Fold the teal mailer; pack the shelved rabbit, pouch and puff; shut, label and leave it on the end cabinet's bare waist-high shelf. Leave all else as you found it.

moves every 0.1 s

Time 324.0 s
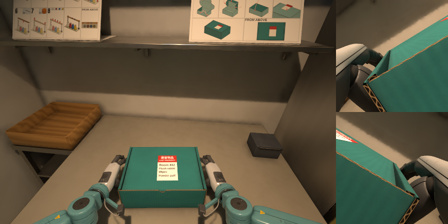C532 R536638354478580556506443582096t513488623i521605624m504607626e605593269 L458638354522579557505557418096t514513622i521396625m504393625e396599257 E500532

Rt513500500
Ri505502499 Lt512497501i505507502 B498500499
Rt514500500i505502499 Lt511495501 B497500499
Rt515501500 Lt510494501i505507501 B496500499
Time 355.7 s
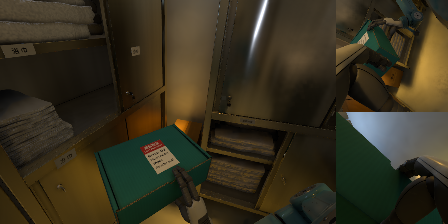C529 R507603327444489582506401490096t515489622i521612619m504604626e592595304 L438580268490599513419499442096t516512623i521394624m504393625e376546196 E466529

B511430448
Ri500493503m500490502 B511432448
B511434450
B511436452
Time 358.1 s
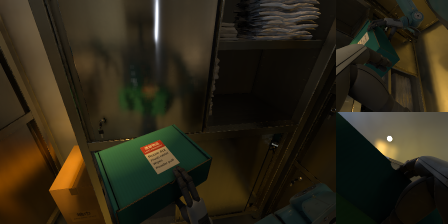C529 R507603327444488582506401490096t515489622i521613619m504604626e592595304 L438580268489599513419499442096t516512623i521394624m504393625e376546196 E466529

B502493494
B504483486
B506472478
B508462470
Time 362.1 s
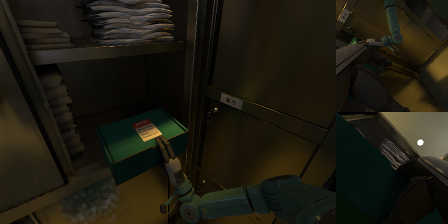C529 R493604364444487582505401488096t515489622i521613619m504604626e576596314 L438580268489599513419499442096t516512623i521394624m504393625e376546196 E466529

R485505536
R487508526
R490511516499501499500
R494511510
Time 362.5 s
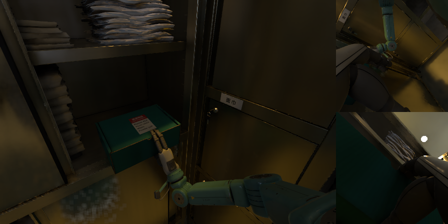C529 R486607378444489582503401488096t515489622i521613619m504604626e566598316 L438580268489599513419499442096t516512623i521394624m504393625e376546196 E466529

R497510504499500499500
R499506501
R499503500499500500500
hold
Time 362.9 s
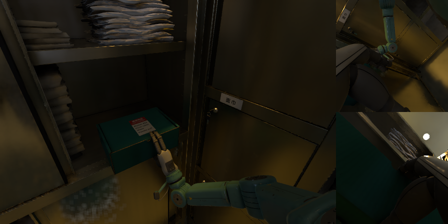C529 R485610380444491582502401490096t516489622i521613619m503604626e563599316 L438580268489599513419499442096t516512623i521394624m504393625e376546196 E466529

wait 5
R500500499
hold
Rt497518503m501490501
hold
R500500500501500499500t498513503i500495502m501493501
Rt499504501i500498501m500498501
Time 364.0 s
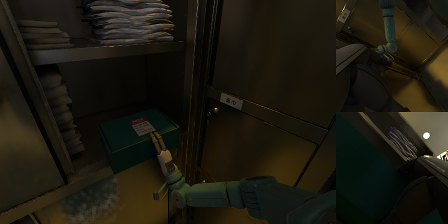C529 R485611380444491582502400491096t516488622i521613619m503604626e563599315 L438580268489599513419499442096t516512623i521394624m504393625e376546196 E466529

Rt500499500i500501500m500501500
Rt500499499i500501499m500501500
Rt499498498i500501498m500501499
Rt499498498i500502498m500502499
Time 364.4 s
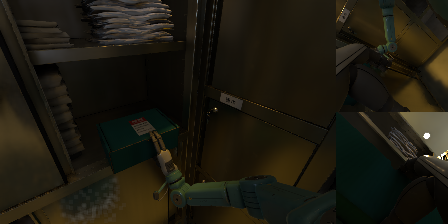C529 R485610380444491582502400490096t517486621i521615618m503606626e563599316 L438580268489599513419499442096t516512623i521394624m504393625e376546196 E466529

R500500500t499495498i500507496m500507496
Rt501488495i500511492m501514490
Rt499489496i500508495m501513491
Rt499492496i501503498m501510493
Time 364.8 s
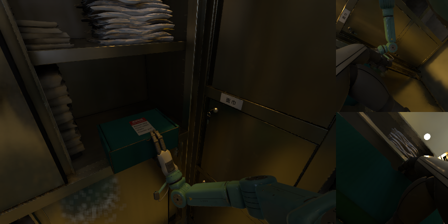C529 R485610380444491582502401490096t516476617i521624611m504618617e563599316 L438580268489599513419499442096t516512623i521394624m504393625e376546196 E466529

Rt497496497i501499501
Rt499498497i500497502m500502499
R500500499t500498498i500498502
R503500495
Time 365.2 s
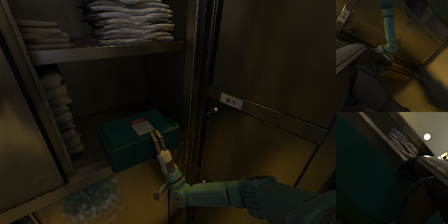C529 R485610379444491582502401490096t514472614i521623612m504623615e563599316 L438580268489599513419499442096t516512623i521394624m504393625e376546196 E466529

R507500491
R510500487e515496500
R511499484e516496499
R510499485
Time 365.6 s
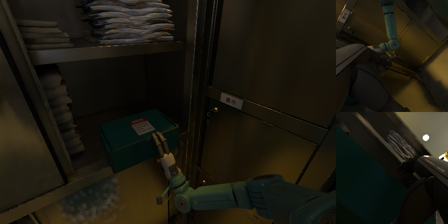C529 R489610374444491582502401490096t515471613i521622613m504623615e569598315 L438580268490599513419499442096t516512623i521394624m504393625e376546196 E466529

R508499488498500502500
R504501492490501511500
R499500496480501522500
R496500497472502530500
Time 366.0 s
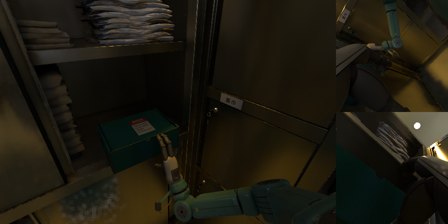C529 R491610371445493584512401500096t515471613i521622614m504623615e570600312 L438580268489599513419499442096t516512623i521394624m504393625e376546196 E466529

R496500497468503534500
R497500497467503535500e490513488
R497500497467503535500
R497500498467503535500
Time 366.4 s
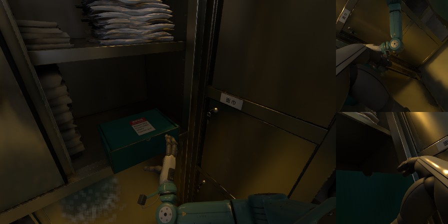C529 R490611369448509585562435544096t515471613i521622614m504623615e567606307 L438580268489599513419499442096t516512623i521394624m504393625e376546196 E466529

R497500498468503535500e492509491
R497500498470502532500
R497501498475502526500
R499501499485501515500
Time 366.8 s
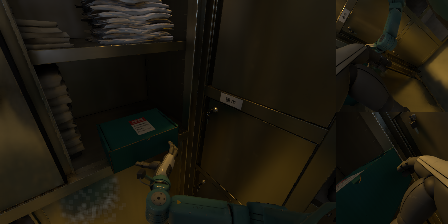C529 R488611368444520580581493558096t515471613i521622614m504623615e564609303 L438580268489599513419499442096t516512623i521394624m504393625e376546196 E466529

hold
R500500500499500501500
hold
R500500500
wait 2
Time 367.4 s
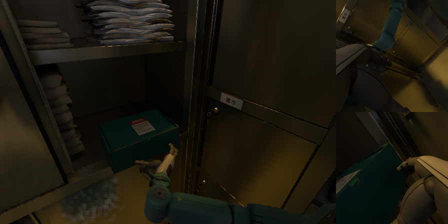C529 R488611368443521579581500558096t515471613i521622614m504623615e564610302 L438580268489599513419499442096t516512623i521394624m504393625e376546196 E466529

hold
R501500501
hold
hold
hold
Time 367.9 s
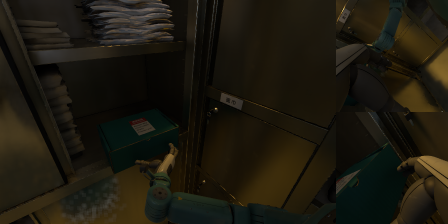C529 R488611369443521579581500558096t515471613i521622614m504623615e564609303 L438580268489599513419499442096t516512623i521394624m504393625e376546196 E466529

R496500505e493505493
R492500511e487507491
R489500516
R487500520
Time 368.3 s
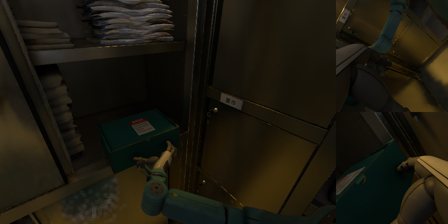C529 R485612373443521580581500558096t515471613i521622613m504623615e560611301 L438580268489599513419499442096t516512623i521394624m504393625e376546197 E466529

R484500523
R483500524
R483500525
R483500525
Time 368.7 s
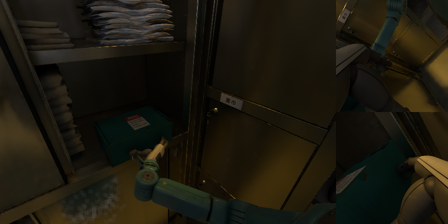C529 R478612384443521580581500558096t515471613i521623613m504623615e551610304 L438580268489599513419499442096t516512623i521394624m504393625e376546197 E466529

R483500525e478490513
R483500524500500500500e478489513
R484500523e478489511
R485499521
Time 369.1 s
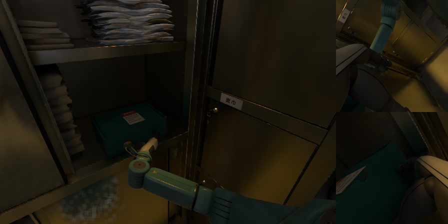C529 R471612394443521580582500558096t515471613i521623613m504623615e542605309 L438580268489599513419499442096t516512623i521394624m504393625e376546197 E466529

R488499517
R492500511
R497500505
hold
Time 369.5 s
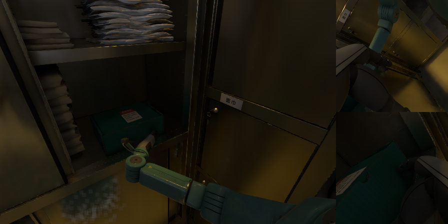C529 R468612398443521580581500558096t515471613i521623613m504623615e536603311 L438580268489599513419499442096t516512623i521394624m504393625e376546197 E466529

Ri500499500
hold
Rt501497498i500503498m500503498
R503499495t501494494i500508493m500507493e504506495
R508498487i500507494m500507494e509512489
R516497476t500496496
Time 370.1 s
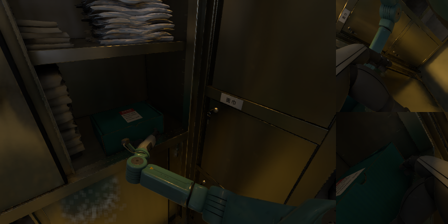C529 R469611397443521580581500558096t516466609i521627609m504627610e538605309 L438580268490599513419499442096t516512623i521394624m504393625e376546196 E466529

R523494468
R527493461
R530493458
R531493456e537510481
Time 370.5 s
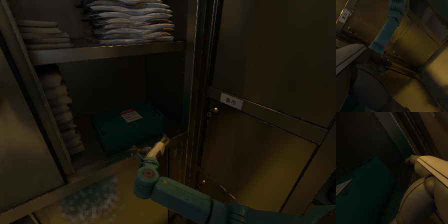C529 R480608380443522579581500558096t515464607i521630607m504630608e552612301 L438580268490599513419499442096t516512623i521394624m504393625e376546196 E466529

R531493455e537507482
R531493455e535505481
R530493456e533503480
R524494464e526501483
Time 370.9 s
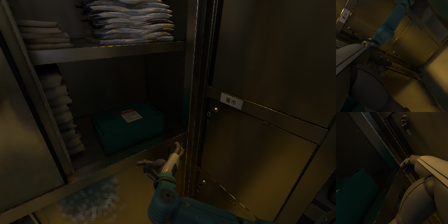C529 R493605361443522579581500558096t515464607i521630607m504630608e567614293 L438580268490599513419499442096t516512623i521394624m504393625e376546196 E466529

R517495475e518500488
R509498487
hold
hold
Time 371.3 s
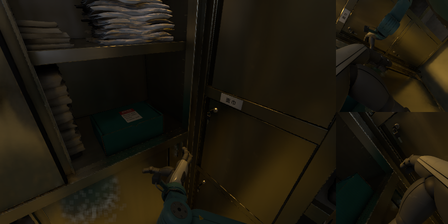C529 R498604354443521579581500558096t515464607i521630607m504630608e572614290 L438580268490599513419499442096t516512623i521394624m504393625e376546196 E466529

hold
hold
hold
R499500499
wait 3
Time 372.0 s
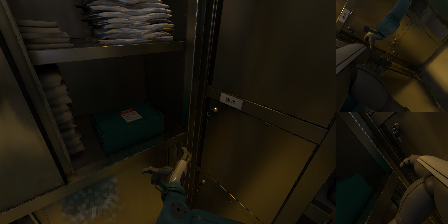C529 R498604354443521580581500558096t515464607i521630607m504630608e572614290 L438580268489599513419499442096t516512623i521394624m504393625e376546196 E466529

hold
hold
hold
hold
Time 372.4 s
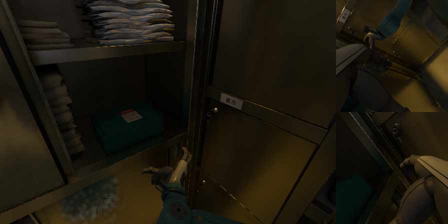C529 R498604354443521580581500558096t515464607i521630607m504630608e572614290 L438580268489599513419499442096t516512623i521394624m504393625e376546196 E466529

hold
hold
hold
hold
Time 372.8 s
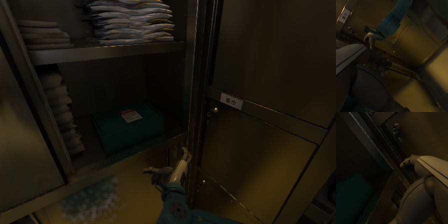C529 R498604354443521580581500558096t515464607i521630607m504630608e572614290 L438580268489599513419499442096t516512623i521394624m504393625e376546196 E466529

done
